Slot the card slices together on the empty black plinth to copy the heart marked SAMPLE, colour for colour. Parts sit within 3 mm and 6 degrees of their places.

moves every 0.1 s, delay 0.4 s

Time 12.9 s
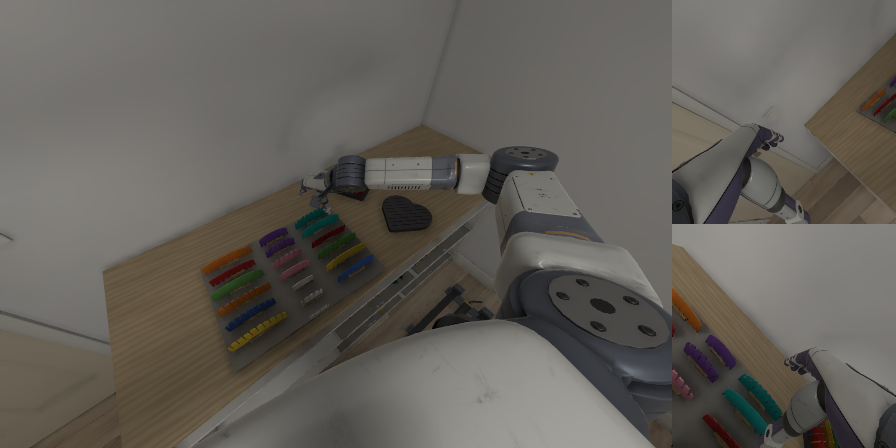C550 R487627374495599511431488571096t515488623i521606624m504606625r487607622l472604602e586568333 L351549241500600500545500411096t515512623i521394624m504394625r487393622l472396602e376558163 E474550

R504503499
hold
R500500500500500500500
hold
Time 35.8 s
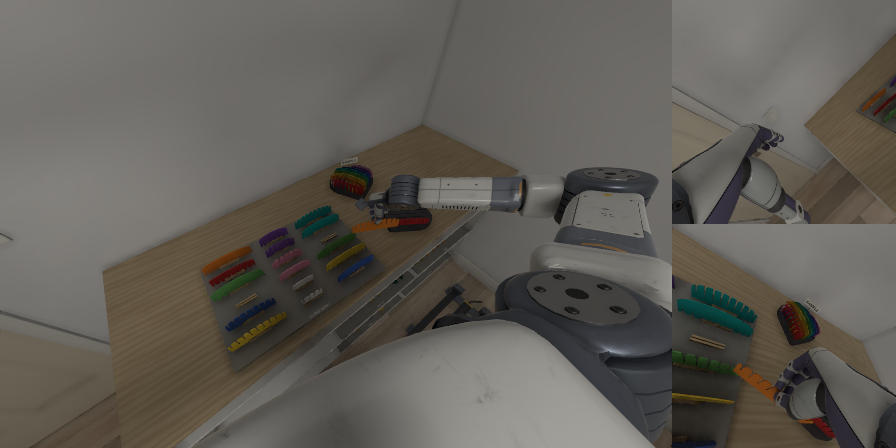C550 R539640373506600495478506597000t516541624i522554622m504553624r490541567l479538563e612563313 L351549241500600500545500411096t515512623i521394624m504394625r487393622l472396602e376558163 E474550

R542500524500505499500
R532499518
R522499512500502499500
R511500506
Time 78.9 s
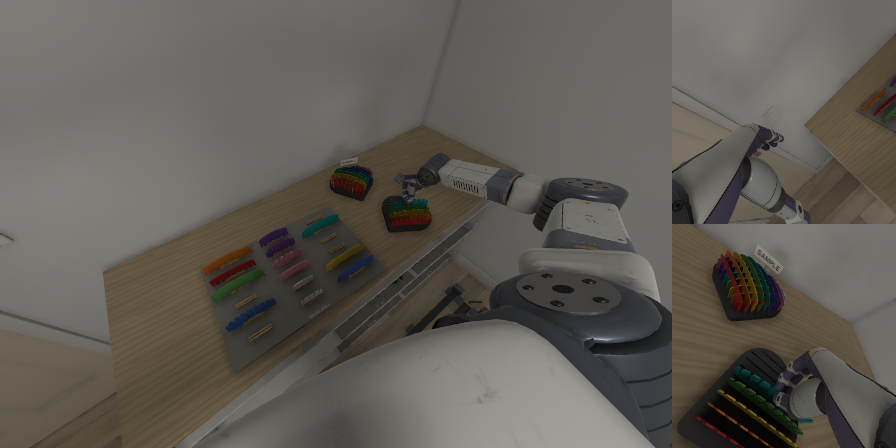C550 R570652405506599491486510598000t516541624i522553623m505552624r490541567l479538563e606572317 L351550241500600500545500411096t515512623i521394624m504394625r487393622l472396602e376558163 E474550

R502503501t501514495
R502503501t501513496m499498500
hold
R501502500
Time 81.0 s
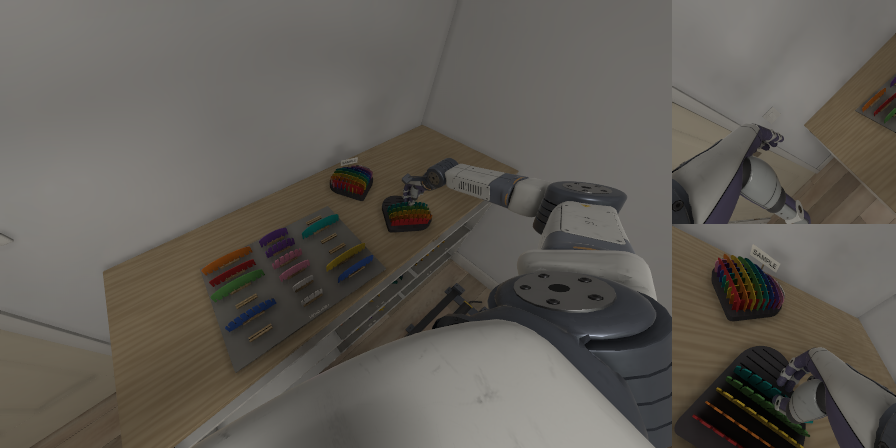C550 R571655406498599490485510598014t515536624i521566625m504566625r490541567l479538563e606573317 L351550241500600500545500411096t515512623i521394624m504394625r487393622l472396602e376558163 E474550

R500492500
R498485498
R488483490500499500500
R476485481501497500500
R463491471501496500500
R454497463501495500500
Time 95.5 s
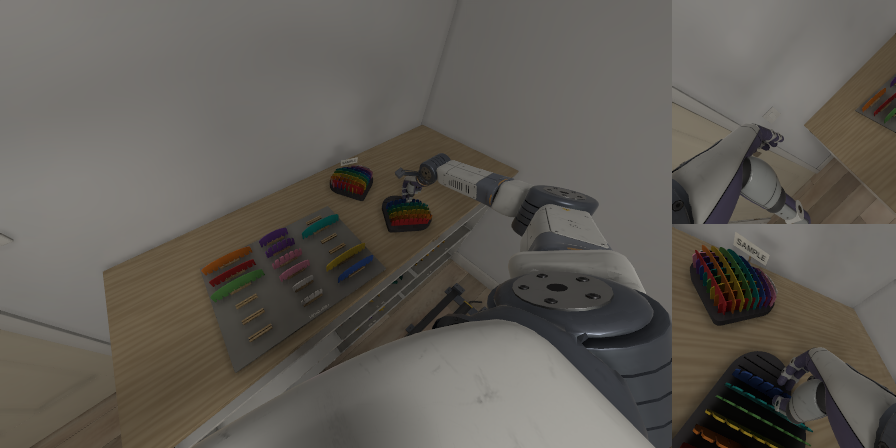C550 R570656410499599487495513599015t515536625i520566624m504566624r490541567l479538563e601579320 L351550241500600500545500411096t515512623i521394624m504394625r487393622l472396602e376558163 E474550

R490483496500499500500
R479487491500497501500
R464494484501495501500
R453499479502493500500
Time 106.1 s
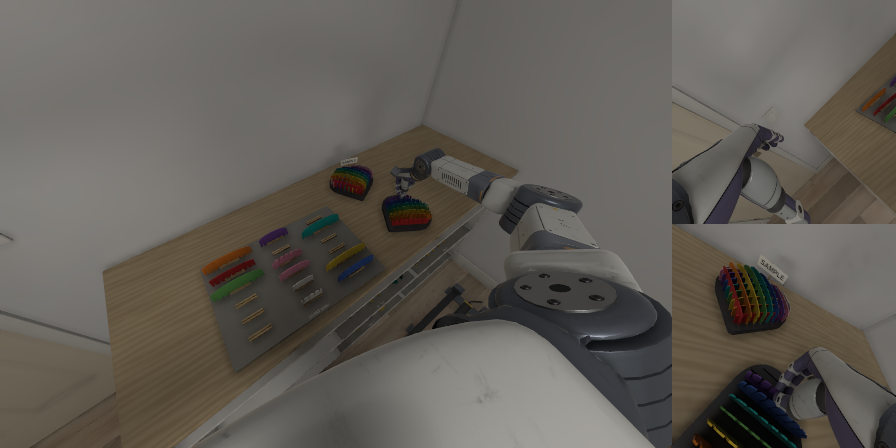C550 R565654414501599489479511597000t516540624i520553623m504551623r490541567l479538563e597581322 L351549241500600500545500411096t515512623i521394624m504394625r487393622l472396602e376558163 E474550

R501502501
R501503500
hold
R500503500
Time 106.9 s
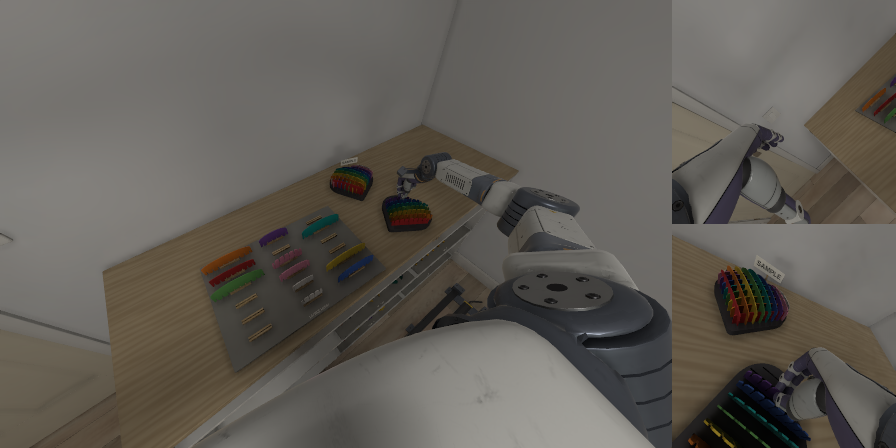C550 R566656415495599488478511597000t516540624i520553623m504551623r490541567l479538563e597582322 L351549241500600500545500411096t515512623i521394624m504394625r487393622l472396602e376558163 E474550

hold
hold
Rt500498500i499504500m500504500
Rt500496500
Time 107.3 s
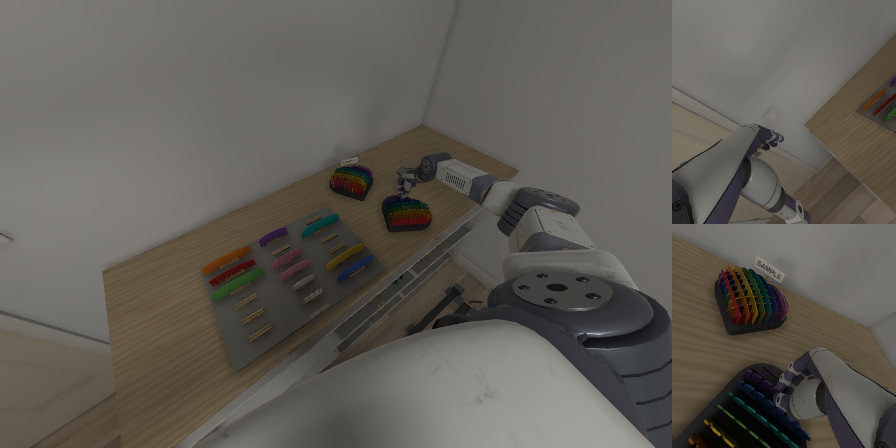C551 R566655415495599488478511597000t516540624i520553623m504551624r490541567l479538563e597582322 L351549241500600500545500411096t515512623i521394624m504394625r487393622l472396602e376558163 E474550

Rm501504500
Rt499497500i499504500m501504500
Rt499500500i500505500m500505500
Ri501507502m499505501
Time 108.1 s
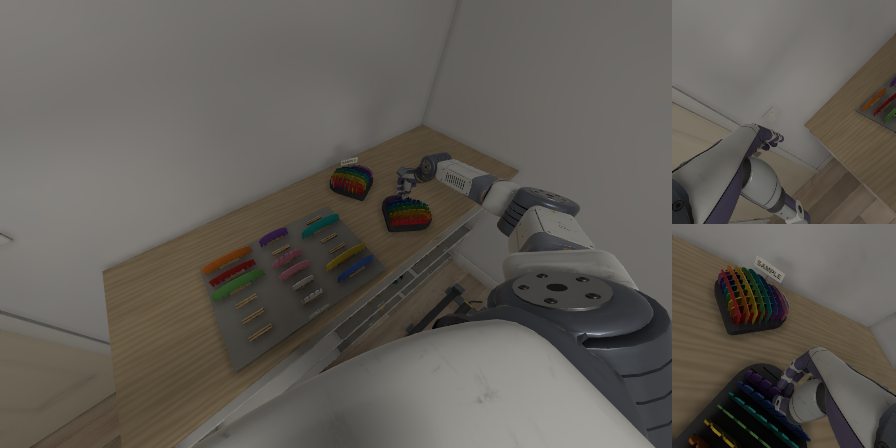C550 R566655415495599488478511597008t515537624i519561623m505559624r490541567l479538563e597582322 L351549241500600500545500411096t515512623i521394624m504394625r487393622l472396602e376558163 E474550

hold
R500492500
R498485499
R487482492501498500500
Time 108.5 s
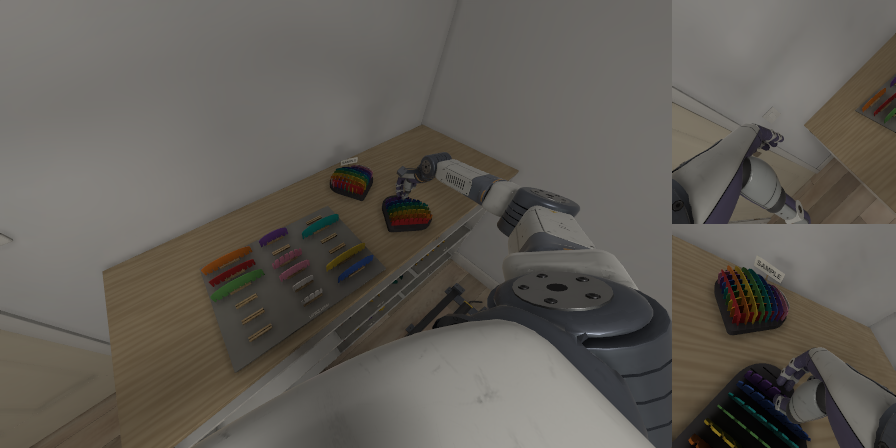C550 R566655415495599488478511597013t515537624i521566625m504566626r490541567l479538563e597582322 L351549241500600500545500411096t515512623i521394624m504394625r487393622l472396602e376558163 E474550

R473485483501496499500
R460492474501495499500
R449498468501495500500
R444501465501494500500
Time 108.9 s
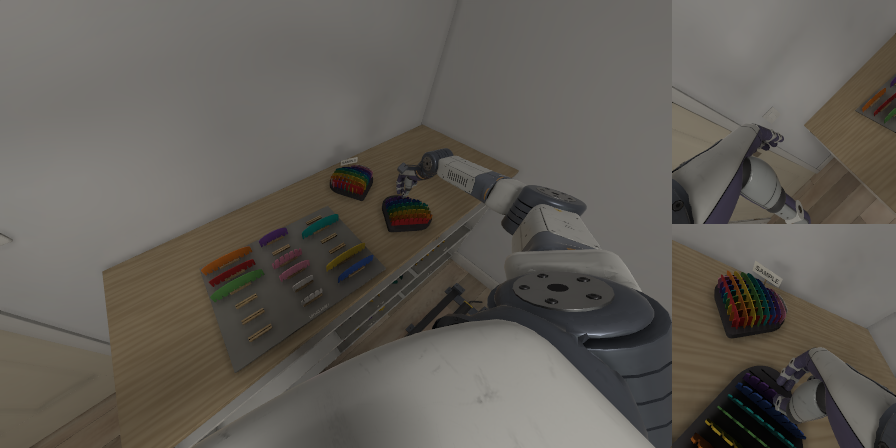C551 R562650412496599489476510597014t514537624i521566625m504566626r490541567l479538563e599580320 L351549241500600500545500411096t515512623i521394624m504394625r487393622l472396602e376558163 E474550

R444502465501494500500
R445502465502494500500
R444502464502494500500e489510505
R444501465501494500500
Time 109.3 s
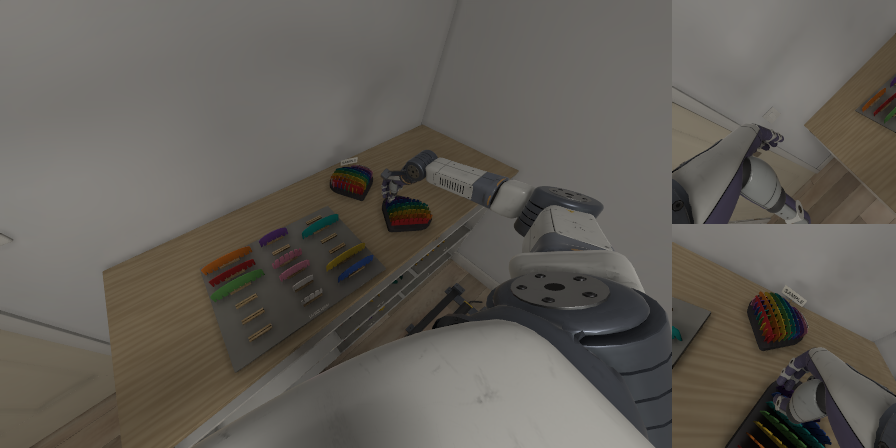C550 R540648399498600491469508595014t514537624i521566625m504566626r490541567l479538563e602579319 L351549241500600500545500411096t515512623i521394624m504394625r487393622l472396602e376558163 E474550

R444500466501494500500
R444501465501494500500
R445501464502494500500
R445502465502494500500
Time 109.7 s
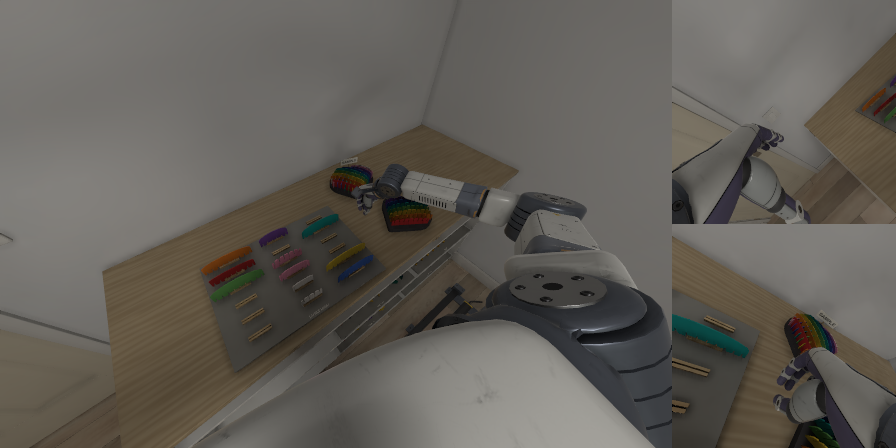C550 R519649385499600493461506592014t515537624i521566625m504566626r490541567l479538563e597584320 L351549241500600500545500411096t515512623i521394624m504394625r487393622l472396602e376558163 E474550

R444502464502494500500e464519508
R444501465502494499500
R446500466502494499500
R450501468501494500500
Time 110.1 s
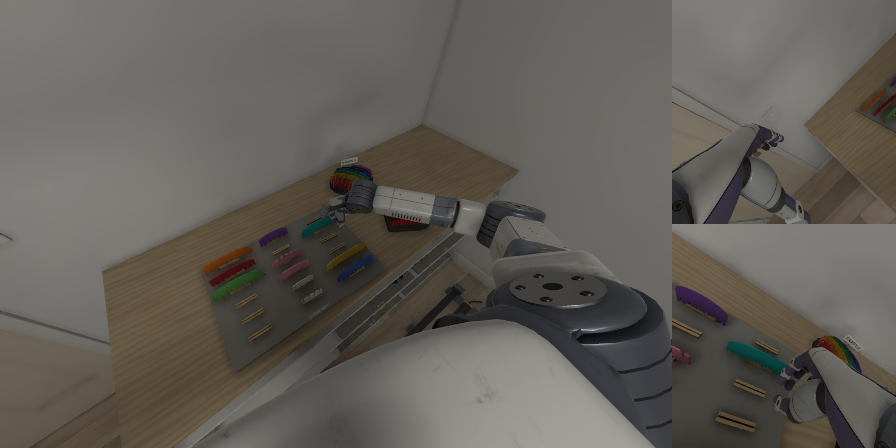C550 R495649370499600496453503588014t515537624i521566625m504566626r490541567l479538563e586593323 L351549241500600500545500411096t515512623i521394624m504394625r487393622l472396602e376558163 E474550

R455501472501495500500
R466501479501497500500e470508501
R477500484501498500500
R489500492
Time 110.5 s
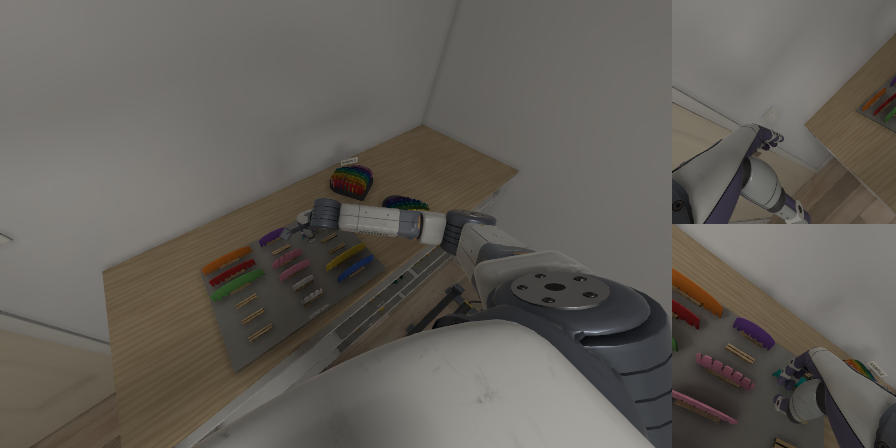C550 R469650354500600499445501583014t515537624i521566625m504566626r490541567l479538563e568601325 L351549241500600500545500411096t515512623i521394624m504394625r487393622l472396602e376558163 E474550

hold
hold
R500500501
hold
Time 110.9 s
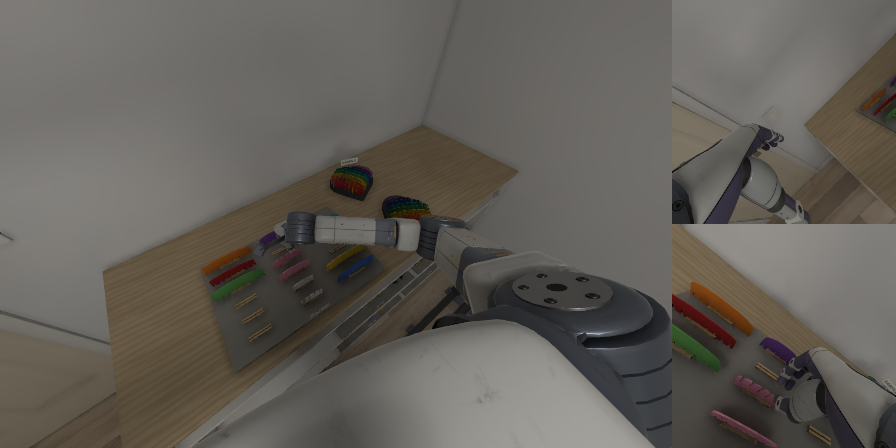C550 R461650348501600500443500582014t515537624i521566625m504566626r490541567l479538563e559604325 L351549241500600500545500411096t515512623i521394624m504394625r487393622l472396602e376558163 E474550

R499503500
R500507500
R500511500
R500513501
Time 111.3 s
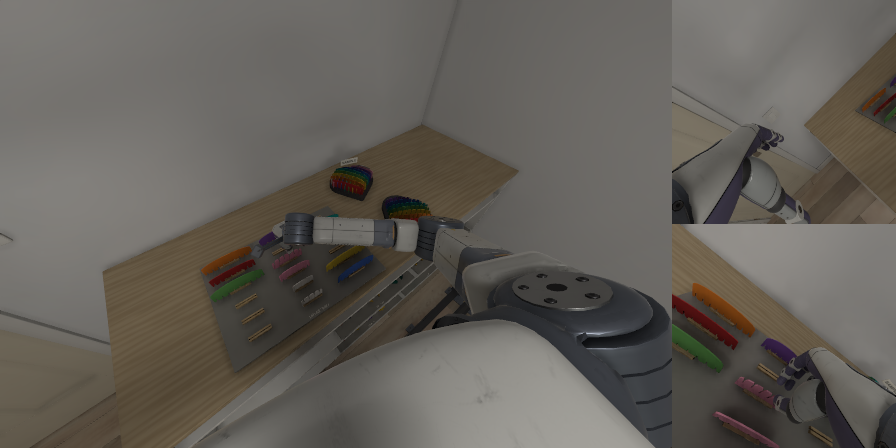C550 R461650348500600500443500582014t515537624i521566625m504566626r490541567l479538563e558604325 L351549241500600500545500411096t515512623i521394624m504394625r487393622l472396602e376558163 E474550

R499513501
R499510502500499501500
R499506502
R500502501500500500500
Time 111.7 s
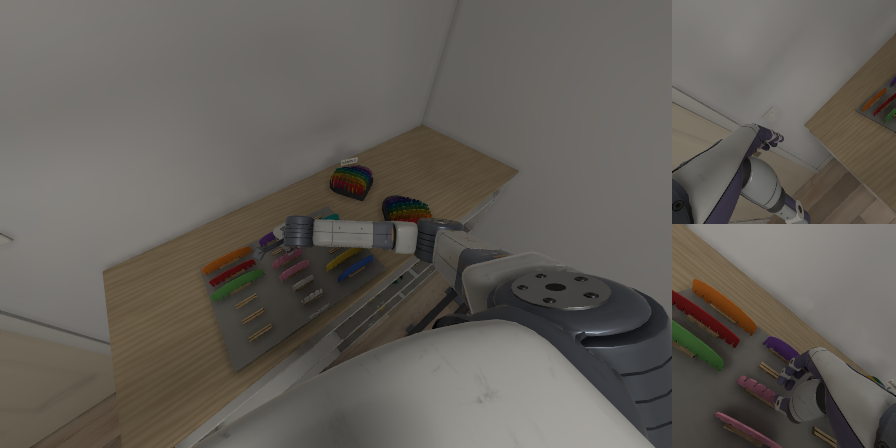C550 R460654348500600500443500582014t515537624i521566625m504566626r490541567l479538563e558606324 L351549241500600500545500411096t515512623i521394624m504394625r487393622l472396602e376558163 E474550

hold
hold
Rt501506499i500496500m500495500
Ri501492498m500496500
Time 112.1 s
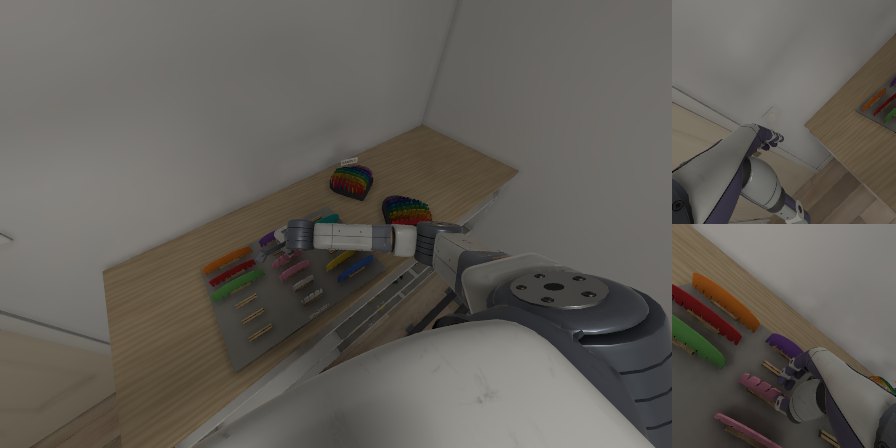C551 R460657349500600500442500582014t515537624i521566625m504566626r490541567l479538563e558607323 L351549241500600500545500411096t515512623i521394624m504394625r487393622l472396602e376558163 E474550

Rm500496500
Rt501504499i500492497m500495499
Rt502506498i499494498m500495499
Rt502508498i499494499m500495500
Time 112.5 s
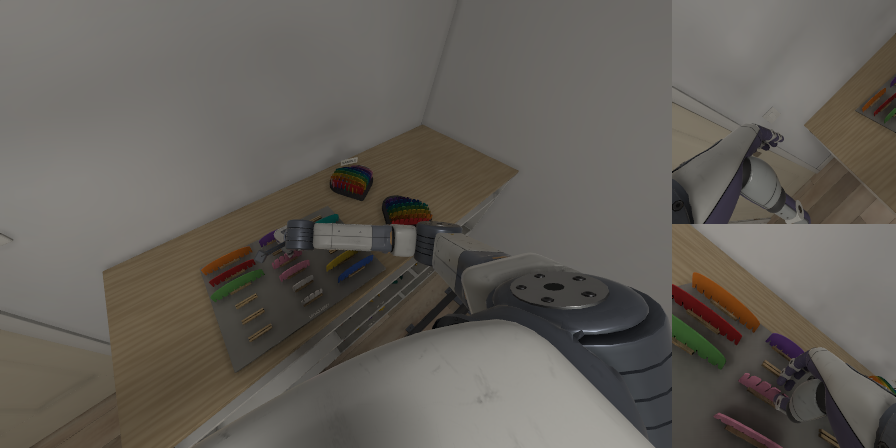C550 R460657349500600500442500582007t515541624i521562625m504563626r490541567l479538563e558607323 L351549241500600500545500411096t515512623i521394624m504394625r487393622l472396602e376558163 E474550

Rt503510497m500495499
Rt503511497i500495499m500494499
Rt503511496i500493497
Rt502511496i500492497m501493498
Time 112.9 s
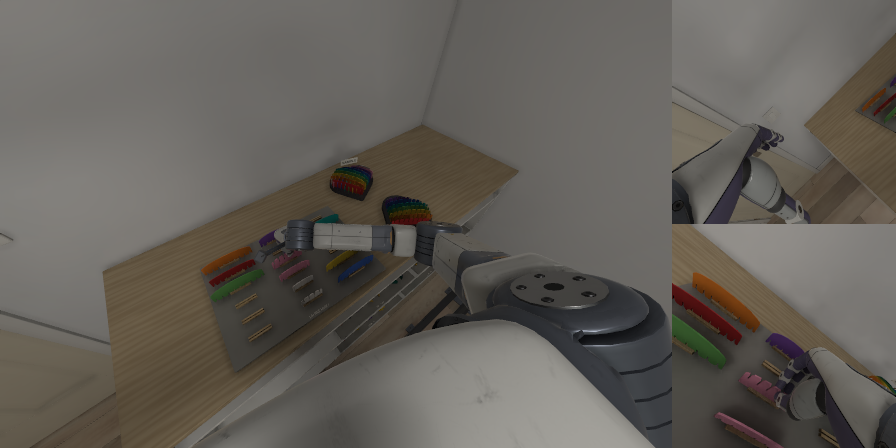C550 R460657349500600500442500582000t516542623i521556623m504558625r490541567l479538563e558607323 L351549241500600500545500411096t515512623i521394624m504394625r487393622l472396602e376558163 E474550

Rt501509496m501492496
Ri499492497
R500499500
R500493500
R502486501
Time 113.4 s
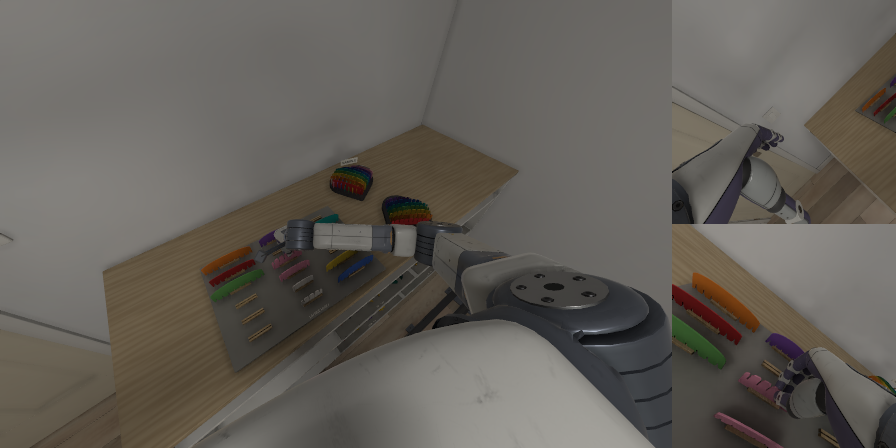C550 R460657349500600500442500582000t516542624i522555623m504555625r490541567l479538563e558606323 L351549241500600500545500411096t515512623i521394624m504394625r487393622l472396602e376558163 E474550

R510482507500502500500
R521482514499504499500
R535488523498506498500e527485506
R546493530498506499500e535482504
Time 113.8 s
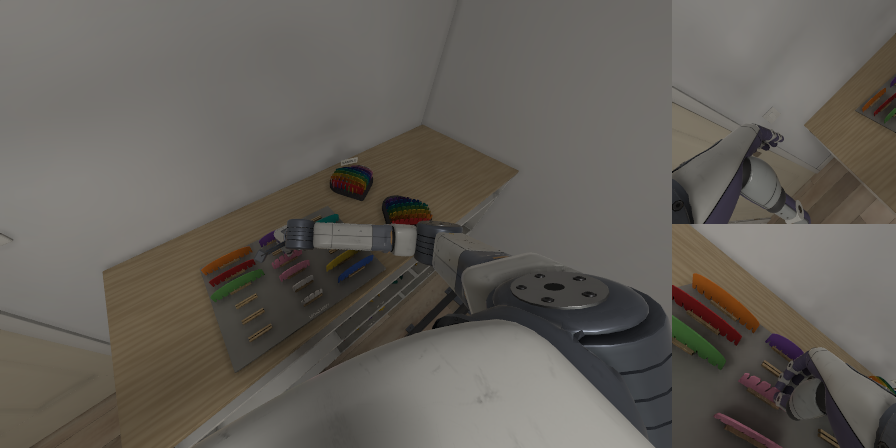C550 R460655349500600500442500582000t516541624i522554623m504553624r490541567l479538563e558606324 L351549241500600500545500411096t515512623i521394624m504394625r487393622l472396602e376558163 E474550

R551496534498507499500e538482500
R551496534498507498500e535483498
R552496535499507498500e533482497
R551496534499507498500e531482496
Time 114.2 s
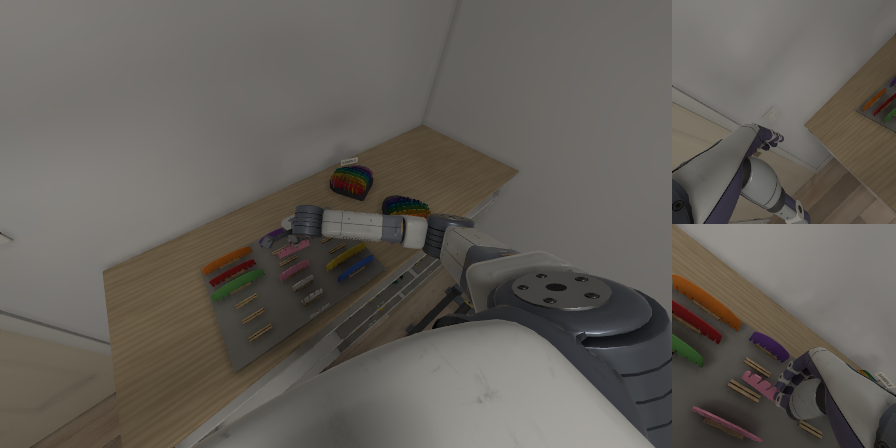C550 R472649356501600498448502585000t516541624i521554623m504553624r490541567l479538563e570599326 L351549241500600500545500411096t515512623i521394624m504394625r487393622l472396602e376558163 E474550

R551496534499508498500e528482496
R551495534499508498500e525482496
R551496534498507498500
R552496535498507499500
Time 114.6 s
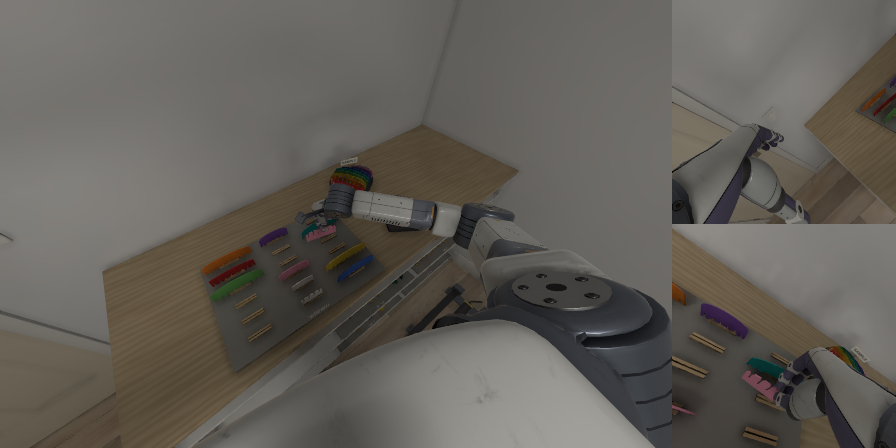C550 R494647371503600496457505590000t516541624i521554623m504553624r490541567l479538563e584592324 L351549241500600500545500411096t515512623i521394624m504394625r487393622l472396602e376558163 E474550

R551496534499507499500
R551496533499507498500
R551495534499507498500
R551495535499508498500
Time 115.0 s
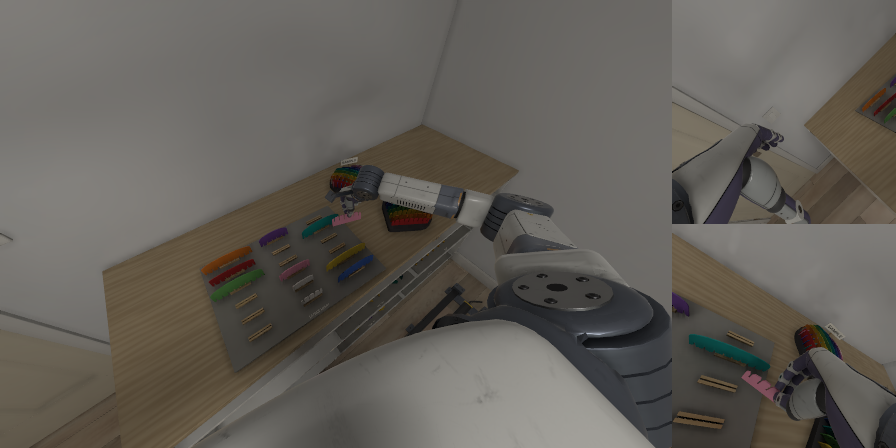C550 R517645386505600493468509594000t516541624i521554623m504553624r490541567l479538563e594584323 L351549241500600500545500411096t515512623i521394624m504394625r487393622l472396602e376558163 E474550

R551496535499508498500
R551497533499507498500e499492504
R546496530499506499500
R540496527499506499500
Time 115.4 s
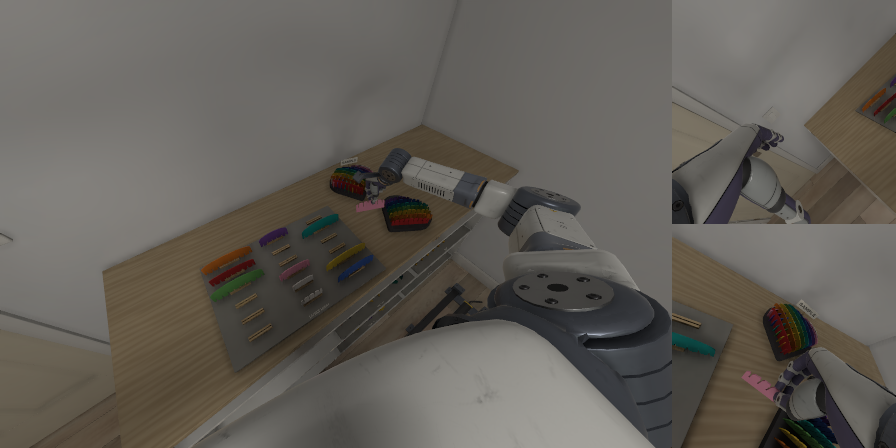C550 R542643403507599490480511597000t516541624i521554623m504553624r490541567l479538563e598580322 L351549241500600500545500411096t515512623i521394624m504394625r487393622l472396602e376558163 E474550

R530498520500504498500
R520498514500503499500
R511499507
hold
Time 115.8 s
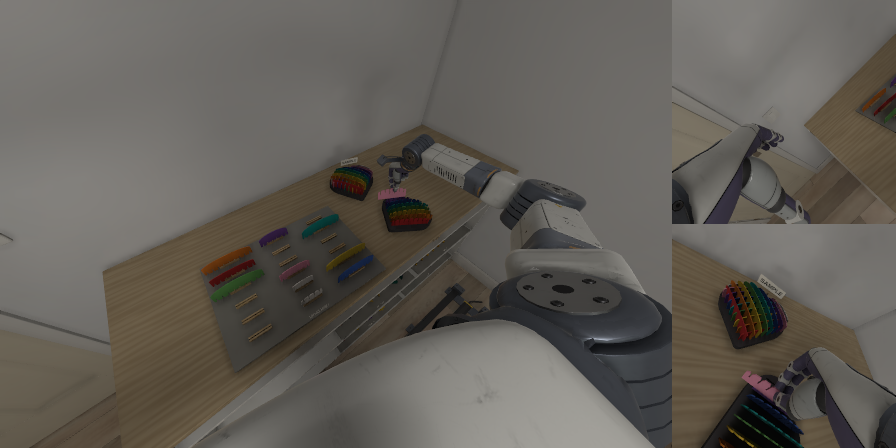C550 R562641416507599487490514598000t516541624i521554623m504553624r490541567l479538563e596578324 L351549241500600500545500411096t515512623i521394624m504394625r487393622l472396602e376558163 E474550

hold
hold
R501511499501496499500
R502523498501492499500
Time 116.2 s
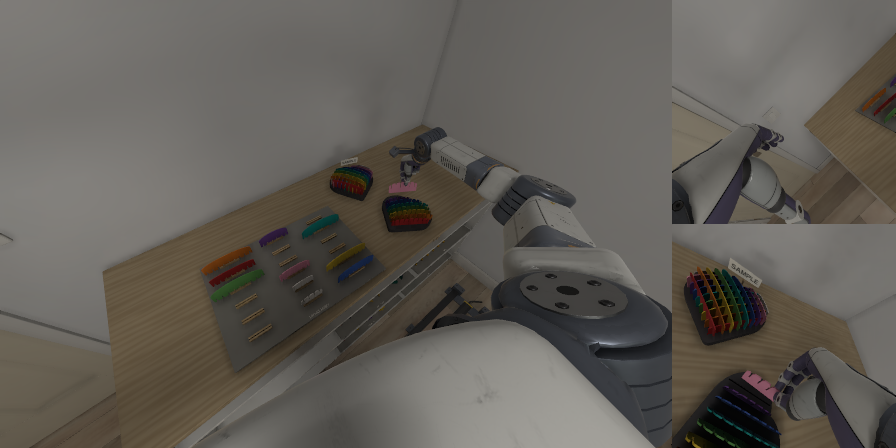C551 R568641420507599486492514599000t516541624i521554623m504553624r490541567l479538563e594578325 L351549241500600500545500411096t515512623i521394624m504394625r487393622l472396602e376558163 E474550

R502527499500494499500
R502523500500498498500
R500513500
hold
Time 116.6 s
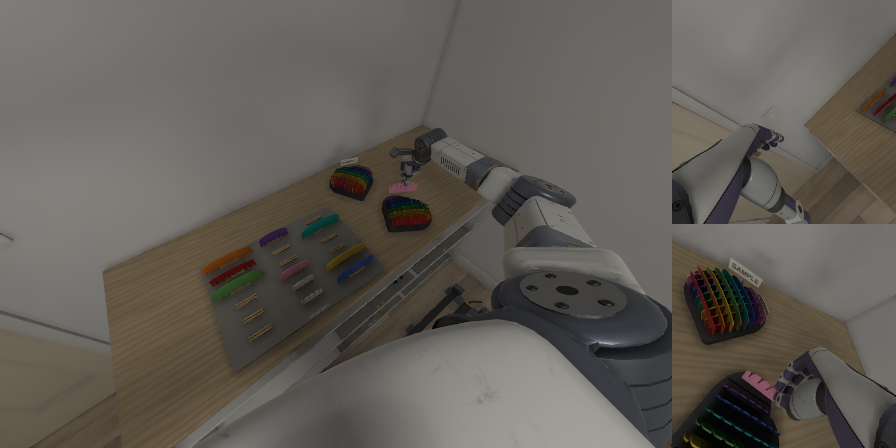C550 R568646419509599488487514598000t516541624i521554623m504553624r490541567l479538563e594580325 L351549241500600500545500411096t515512623i521394624m504394625r487393622l472396602e376558163 E474550

hold
R501500500
hold
hold
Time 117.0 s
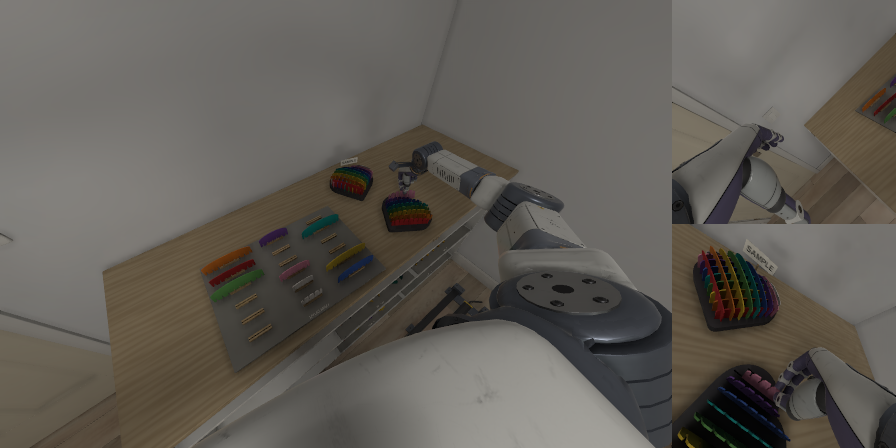C551 R568652419511599488485514598000t516541624i521554623m504553624r490541567l479538563e592582325 L351549241500600500545500411096t515512623i521394624m504394625r487393622l472396602e376558163 E474550

R499502500
R500504501
R499504501
R497502501
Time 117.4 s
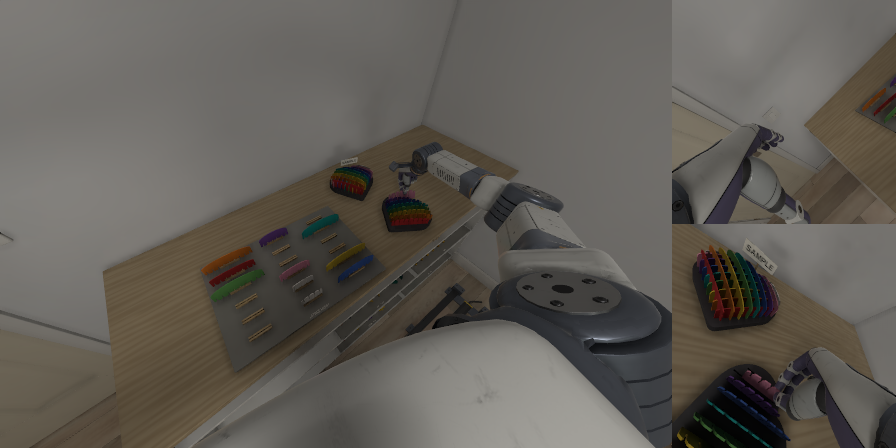C550 R569652419511599488485514598000t516541624i521554623m504553624r490541567l479538563e592582325 L351549241500600500545500411096t515512623i521394624m504394625r487393622l472396602e376558163 E474550

R496501501
R496501501501500500500
R496501500
R497500499502500500500
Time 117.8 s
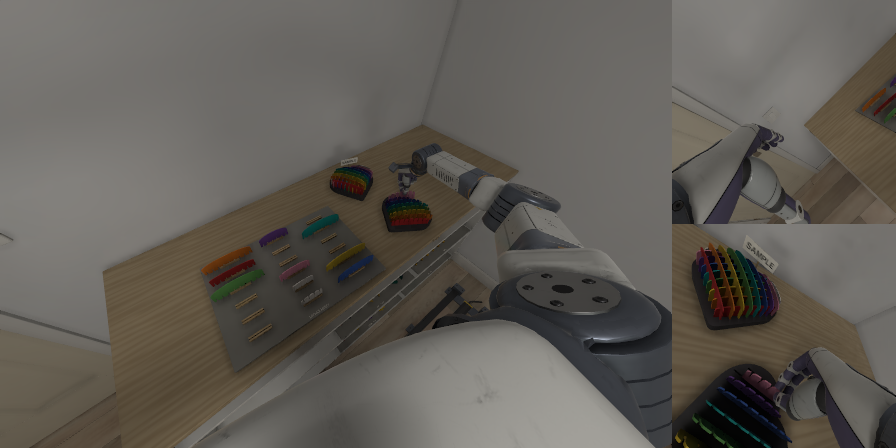C550 R568653420511599488485514598000t516541624i521554623m504553624r490541567l479538563e591583325 L351549241500600500545500411096t515512623i521394624m504394625r487393622l472396602e376558163 E474550

R496500500503499500500
R496500500
R496501498502500501500
R497501497503500502500
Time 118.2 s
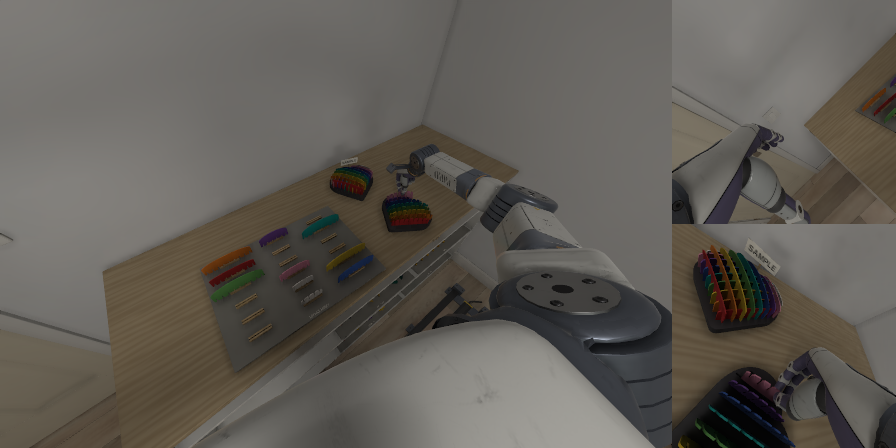C550 R567654420511599489485513598000t516541624i521554623m504553624r490541567l479538563e591583325 L351549241500600500545500411096t515512623i521394624m504394625r487393622l472396602e376558163 E474550

R498501497502500503500
R498501498501500503500
R499503499500500504500
R501503500500500505500
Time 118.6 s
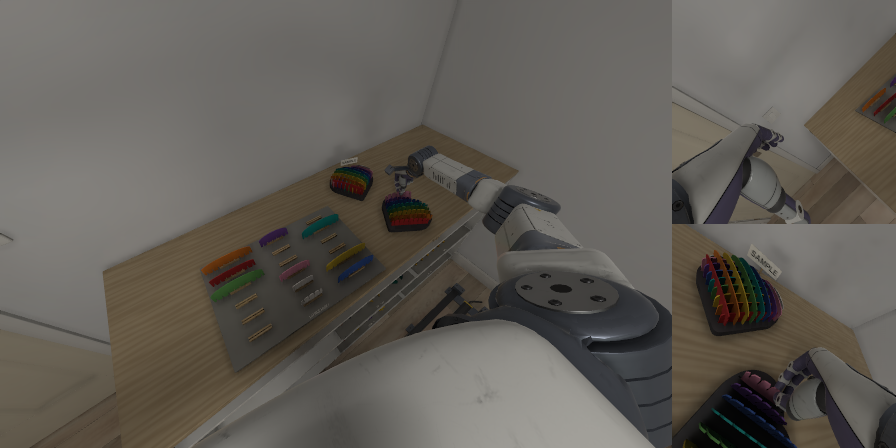C551 R565654419510599493485509598000t516541624i521554623m504553624r490541567l479538563e593584324 L351549241500600500545500411096t515512623i521394624m504394625r487393622l472396602e376558163 E474550

R502503500500500506500
R502503500499500506500
R502504501499500504500
R502504501499500503500
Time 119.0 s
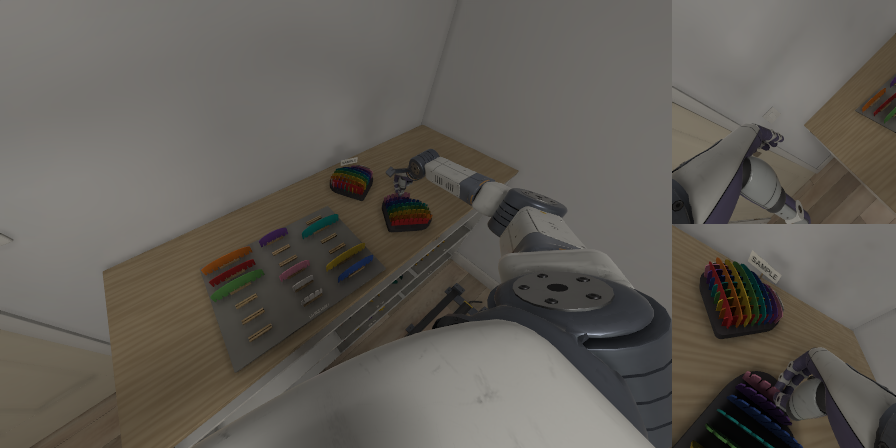C550 R564655419505600494484507598000t516541624i521554623m504552624r490541567l479538563e594584323 L351549241500600500545500411096t515512623i521394624m504394625r487393622l472396602e376558163 E474550

R502503500
R502502500
R501502501
R500502501
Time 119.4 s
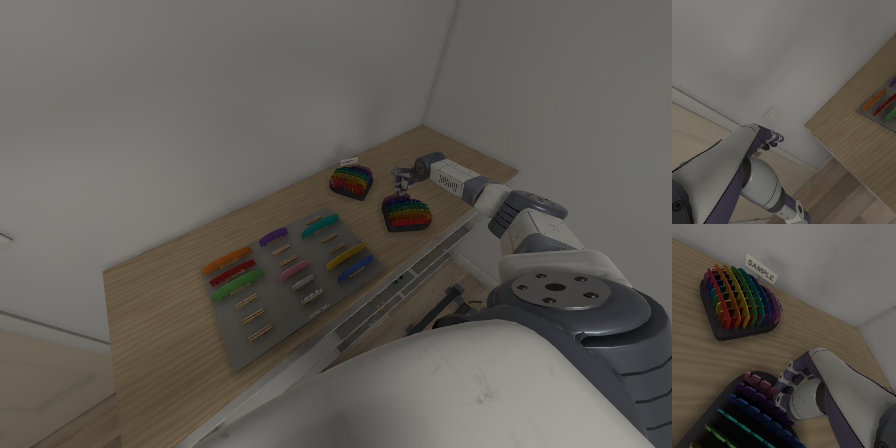C550 R565656419498600493484506598000t516541624i521554623m504552624r490541567l479538563e593585322 L351549241500600500545500411096t515512623i521394624m504394625r487393622l472396602e376558163 E474550

R500502500
R500503500
hold
R500500500
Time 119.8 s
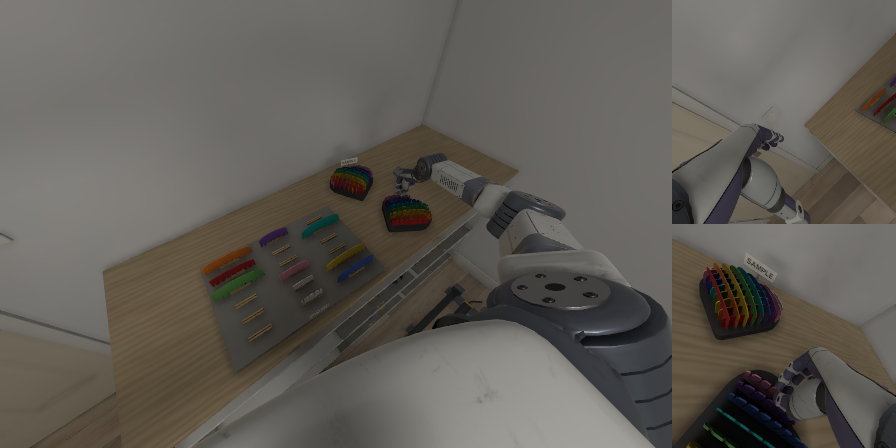C550 R566657419497600493483507598000t516541624i521553623m504552624r490541567l479538563e593585323 L351549241500600500545500411096t515512623i521394624m504394625r487393622l472396602e376558163 E474550

hold
hold
hold
hold
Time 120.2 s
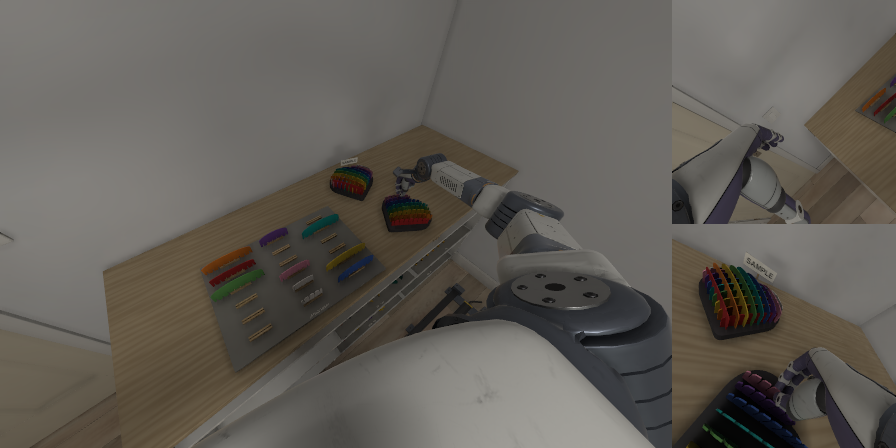C550 R566657419497600493483507598000t516541624i521553623m504552624r490541567l479538563e593585323 L351549241500600500545500411096t515512623i521394624m504394625r487393622l472396602e376558163 E474550

hold
Rt499496501i500504500m500504500
Rt498494501i499504500
Rt497492502i499504500m501504500
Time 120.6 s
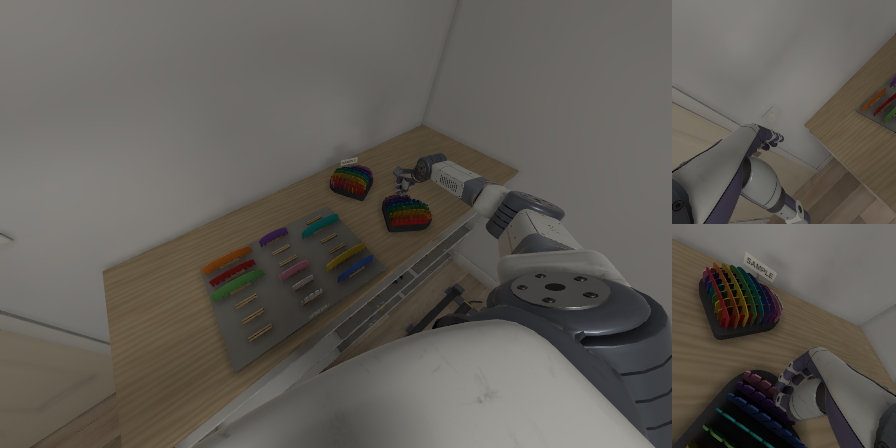C550 R566657419497600493483507598000t516541624i521553623m504552624r490541567l479538563e593585323 L351549241500600500545500411096t515512623i521394624m504394625r487393622l472396602e376558163 E474550

Rt498494501i499504500m501504500
Rt499500500i500505501m500504500
Rt501504499i501506501m499505500
Rt502506498i501506501m499505501
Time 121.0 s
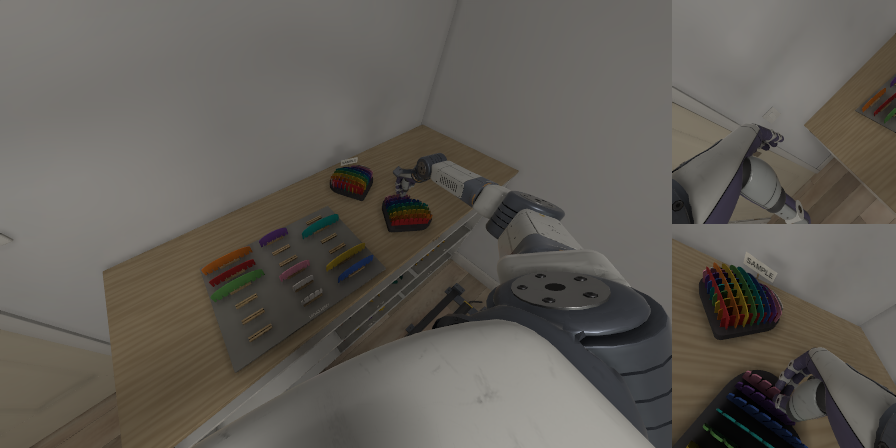C550 R566657419497600493483507598006t514536625i521557623m504556624r490541567l479538563e593585322 L351549241500600500545500411096t515512623i521394624m504394625r487393622l472396602e376558163 E474550

Rt502506498i501505501m500505501
Rt501501500i500503501m500504501
Rt500498501
Rt499496501
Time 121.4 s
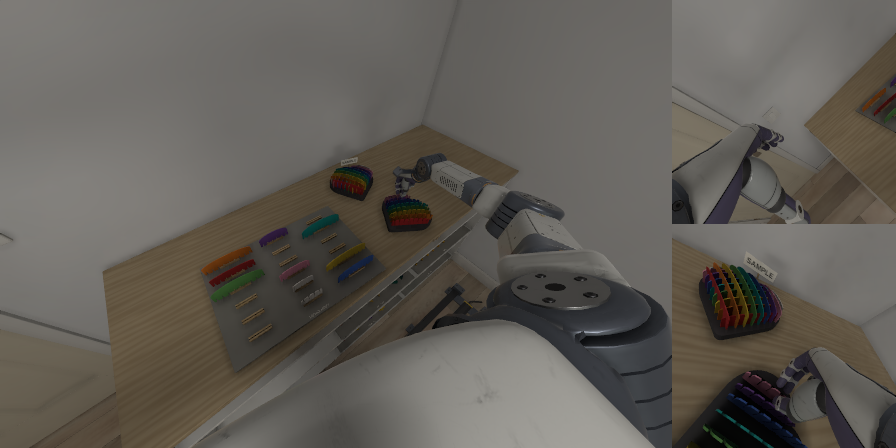C550 R566657419497600493483507598009t515538624i521563624m504561624r490541567l479538563e593585322 L351549241500600500545500411096t515512623i521394624m504394625r487393622l472396602e376558163 E474550

Rt499498501
R500499500
R500494500t500501500
R500489500
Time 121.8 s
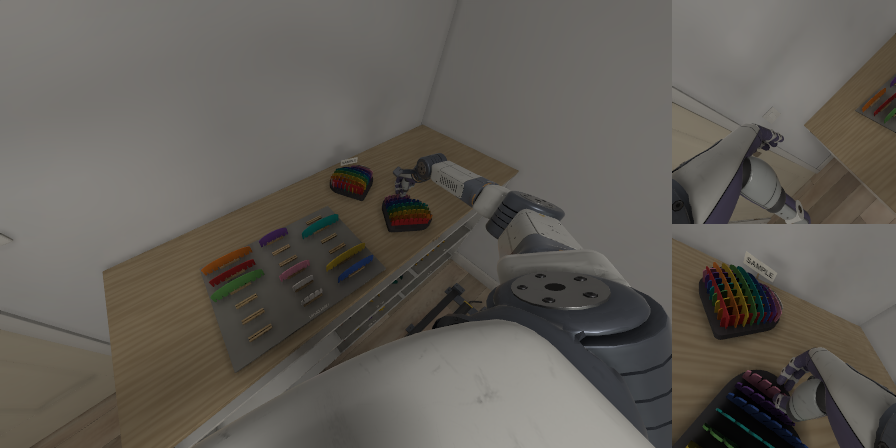C551 R566657419497600493483507598013t515537624i521566625m504565625r490541567l479538563e593585322 L351549241500600500545500411096t515512623i521394624m504394625r487393622l472396602e376558163 E474550

R500484500m500501500
R499482498
R493483491500499500500
R485487481500497500500
R475494468500496500500
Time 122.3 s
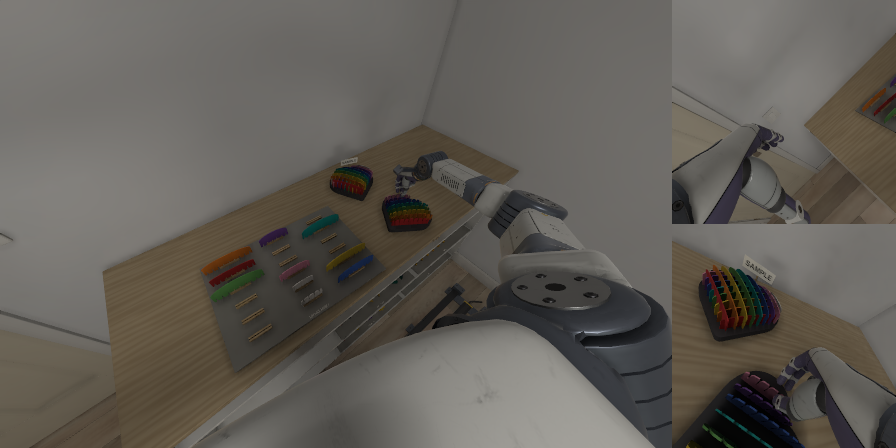C551 R566654419497600493484507598013t515538625i521566625m504565625r490541567l479538563e595584322 L351549241500600500545500411096t515512623i521394624m504394625r487393622l472396602e376558163 E474550

R467499458501495500500
R462501452501494500500
R461502450500493500500
R460502449500493500500
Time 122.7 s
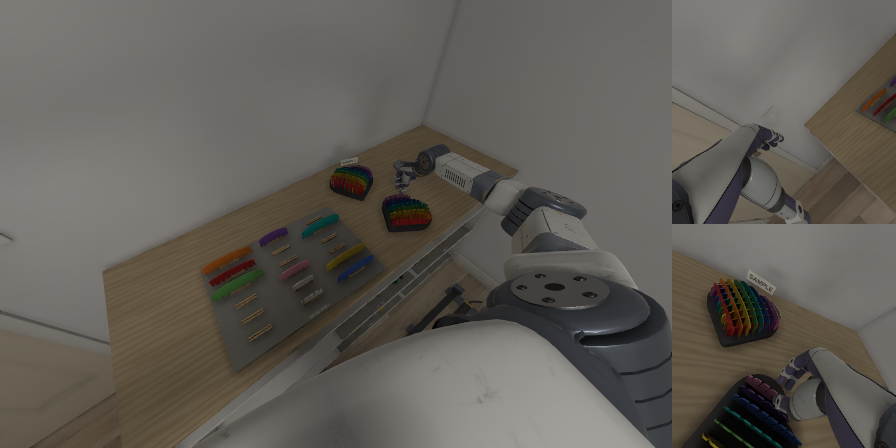C551 R561647413497600493481506598013t515538625i521566625m504566625r490541567l479538563e602580318 L351549241500600500545500411096t515512623i521394624m504394625r487393622l472396602e376558163 E474550

R460502449500494500500
R460502449501494500500
R460502449501494500500e500504498
R461501450500494500500
